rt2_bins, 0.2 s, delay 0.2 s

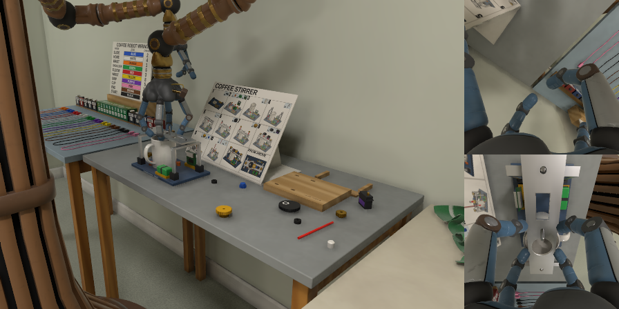R 401 29 132, 0 0 -100, -71 70 0, 74, tips 0 -47 178, 47 3 178, 3 46 177, -45 -3 178. L 636 306 270, 0 0 -100, -100 6 0, 30, tips 0 25 163, 146 0 158, 0 -25 163, -143 0 160. Base. Camera -281 -1000 452, 66 68 -31, 72 -69 1

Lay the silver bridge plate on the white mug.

0 128 128 125 128 128 128 178 128 128 128 128 128 128 128 128 128 128 128 128 128 128 128 128 128 128 215 128 128 128 128 128 128 128 128 128 128 128 128 128 128 128
